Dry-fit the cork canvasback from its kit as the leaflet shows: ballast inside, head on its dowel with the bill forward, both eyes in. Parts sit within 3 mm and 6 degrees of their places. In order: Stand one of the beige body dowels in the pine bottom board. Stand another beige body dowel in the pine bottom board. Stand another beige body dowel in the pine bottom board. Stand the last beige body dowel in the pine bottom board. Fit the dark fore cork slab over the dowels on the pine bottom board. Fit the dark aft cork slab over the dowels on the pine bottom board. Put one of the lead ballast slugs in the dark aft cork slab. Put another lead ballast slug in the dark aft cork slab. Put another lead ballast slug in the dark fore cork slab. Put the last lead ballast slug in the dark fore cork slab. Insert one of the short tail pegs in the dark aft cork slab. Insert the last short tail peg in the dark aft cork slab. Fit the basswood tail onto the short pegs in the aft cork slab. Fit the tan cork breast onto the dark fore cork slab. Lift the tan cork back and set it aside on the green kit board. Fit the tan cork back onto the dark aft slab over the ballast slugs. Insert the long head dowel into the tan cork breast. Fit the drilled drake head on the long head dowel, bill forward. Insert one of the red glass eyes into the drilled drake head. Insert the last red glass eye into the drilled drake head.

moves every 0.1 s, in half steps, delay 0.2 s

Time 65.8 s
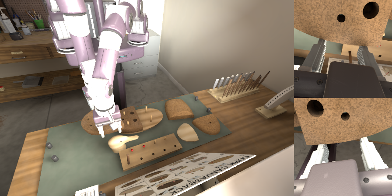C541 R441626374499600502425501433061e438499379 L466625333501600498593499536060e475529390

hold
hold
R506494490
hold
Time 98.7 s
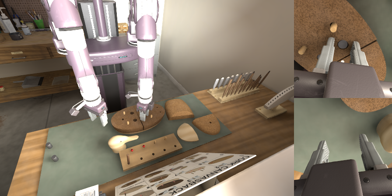C541 R444635354500600500588500452052e432511372 L503643374501600500460500408033e499519391

R423510437498536501500 L578474539
R421512434498538501500 L590484544
R421510434498538501500 L594488547
R418510433498536501500 L591486546
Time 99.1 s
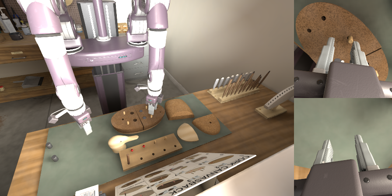C541 R429638341500600501573500432044e420515364 L518637381500600500460500408033e511512397

R418510433498536501500 L585486543
R420510436498536501500 L566490534
R425510438498536501500 L550492525
R438508449499528503500 L528494514
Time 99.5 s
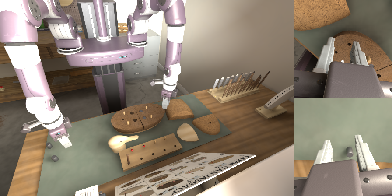C541 R412640327501600501552500415044e407520357 L535634390500600500460500408033e524510405

R453504464499520503500 L510496506500500500500
R473500480498512501500
hold
hold
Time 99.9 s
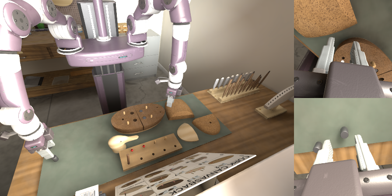C541 R402642318501600501538501408044e400525355 L539634391500600500460500408033e527510407

R501498502
hold
hold
hold
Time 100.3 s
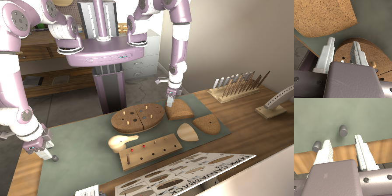C541 R402642318500600500538500407044e400525355 L539634392500600500460500408033e527510407

R501498502
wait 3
R501518502
R501536502
R501544502
R501542502
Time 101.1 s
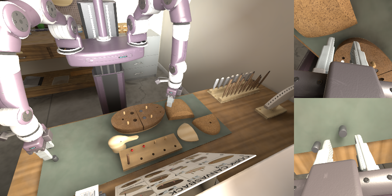C541 R402645318500600501538500407044e401528354 L539634392500600500460500408033e527510407

R499534503
R499524503
R499512503
hold
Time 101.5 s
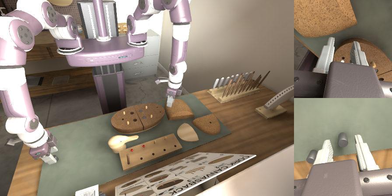C541 R402653318500600501538500407044e401535352 L539634391500600500460500408033e527510407

hold
R501498502498500501460
R501498502498500501460
R498498501500500500476
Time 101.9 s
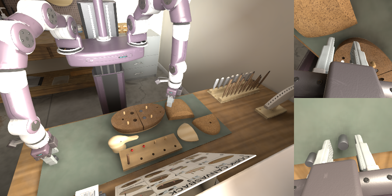C541 R402654318500600500538500407039e401536352 L539634392500600500460500408033e527510407

R498498501
hold
hold
R509482509500502500500
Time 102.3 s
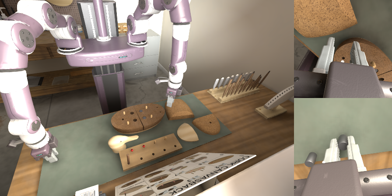C541 R402654318500600500538500407019e401536352 L539634392500600500460500408033e527510407

R521468518500506500500
R545466537500512500500
R565472553500518500500
R577476563500520500500
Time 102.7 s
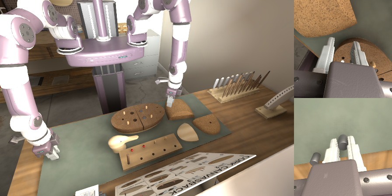C541 R407650322500600500534500406019e404530354 L539634391500600500460500408033e527510407

R581476565502522499500
R581478565502522499500
R581478565502524499500
R580478568501524497500
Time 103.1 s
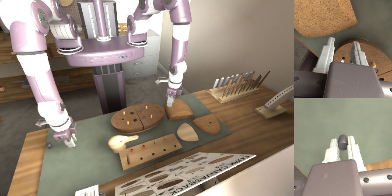C541 R424645335499600499518500402019e417522360 L539634392500600500460500408033e527510407

R580476568501522497500
R581476565502522499500
R582478567502522499500
R582478567502524499500
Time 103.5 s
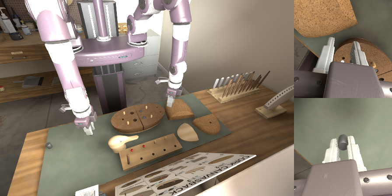C541 R441640349500600499501499400019e431516368 L539634392500600500460500408033e527510407

R581478565502524499500
R579480566502522499500
R579482566501522497500
R581482565501524497500
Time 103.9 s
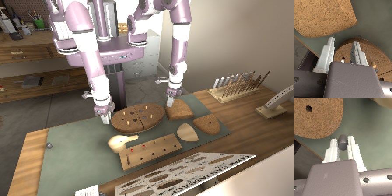C541 R458636362499600499484499401019e443512379 L539634392500600500460500408033e527510407

R583484564502524499500
R580488564502522499500
R571496559502520499500
R551510543501514497500
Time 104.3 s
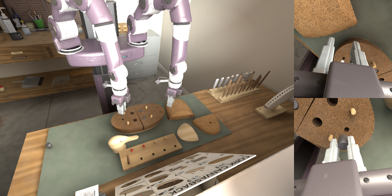C541 R476633376499600499467499405019e453511391 L539634392500600500460500408033e527510407

R527522524
R509518509502502499500
hold
hold
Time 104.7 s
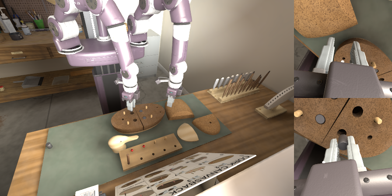C541 R483637382500600500461500408019e458515395 L539634392500600500460500408033e527510407

hold
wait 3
R496498500
hold
hold
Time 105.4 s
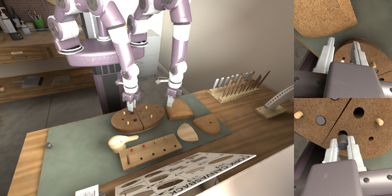C541 R483637382500600500461500408019e458515395 L539634392500600500460500408033e527510407

hold
R499508503
R500518504
R500518504
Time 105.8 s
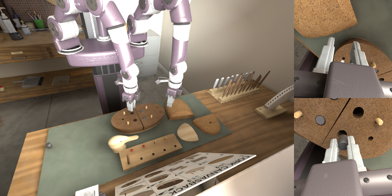C541 R483637382500600500461500408019e459516395 L539634392500600500460500408033e527510407

R498516501499500498500
R496516502
R496518502
R496520502
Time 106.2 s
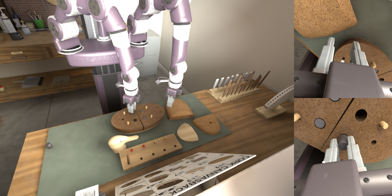C541 R483642382500600500461500408019e460520395 L539634392500600500460500408033e527510407

R498518501
R498510501
hold
hold
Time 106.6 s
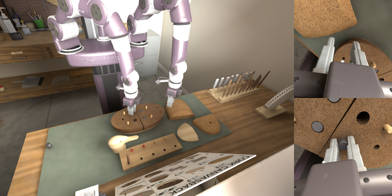C541 R483646382500600500461500408019e461523394 L539634392500600500460500408033e527510407

hold
R498498501500500500514
hold
hold
hold
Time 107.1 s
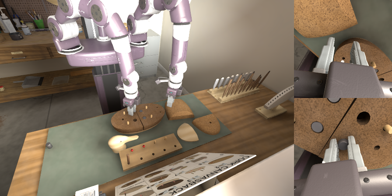C541 R483646382500600500461500408033e461523394 L539634392500600500460500408033e527510407

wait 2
R496470502
R496446502
R496458502
hold
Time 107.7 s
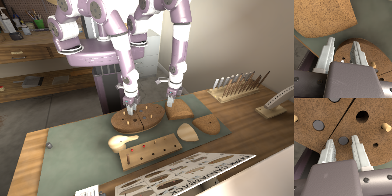C541 R483640382500600500461500408033e459518395 L539634392500600500460500408033e527510407

hold
hold
hold
B500501500
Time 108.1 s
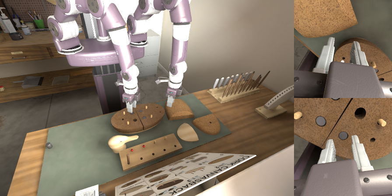C541 R483639382500600500461500408033e459517395 L539634392500600500460500408033e527510407

B500507500
B500519501
L502500504 B500533501
B499545501
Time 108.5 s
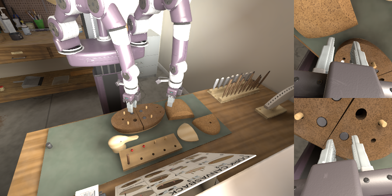C541 R485638383501600500461500408033e462517396 L541634393501600500460500408033e530510408

B499552502
B499557502
B499559502
B499557502
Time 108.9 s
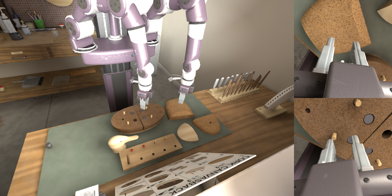C541 R507639392500600500462500408033e482517405 L563634402500600500460500408033e550510417

B499550502
B500541501
B500529501
R492498498 B500515500
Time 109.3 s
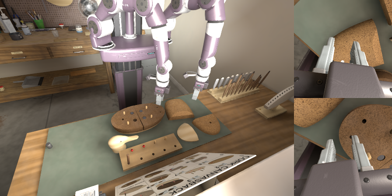C541 R528639401500600500462500407033e502517413 L583634411500600500461499408033e570510425

hold
hold
hold
hold
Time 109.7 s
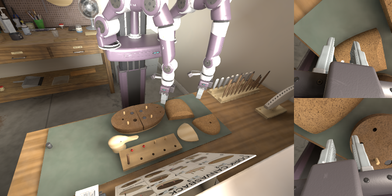C541 R530639402500600500462500407033e506517414 L586634412500600500461500408033e573510427

hold
hold
hold
hold
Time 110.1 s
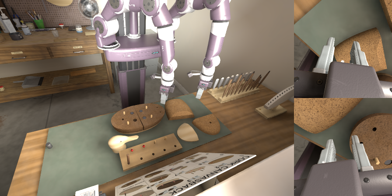C541 R531639402500600500462500407033e506517414 L586634412500600500461500408033e574510427

R463498486500510500511
R431498469500522500500
R409498458500528500500
R399500452500530500500
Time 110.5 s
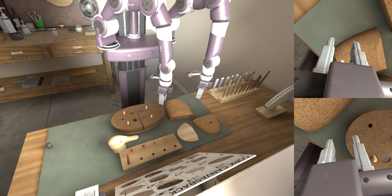C541 R524638399500600500455500410044e503515411 L586634412500600500461500408033e574510427

R395500453500532500500
R395498453500532500500
R396498454498532501500
R396500454498532501500
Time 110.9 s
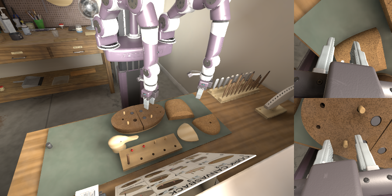C541 R502638388501600501436501423044e490513400 L586634412500600500461500408033e574510427

R395498453498532501500
R394498451501534502500
R395500453501534502500
R395500453500532500500
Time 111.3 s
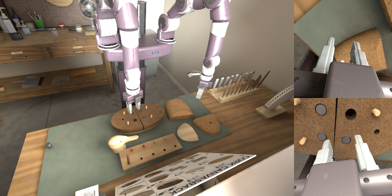C541 R481638378501600500420501440044e474512390 L586634412500600500461500408033e574510427

R395500453498532501500
R395500453498532501500
R393504453499534503500
R392504452499534503500
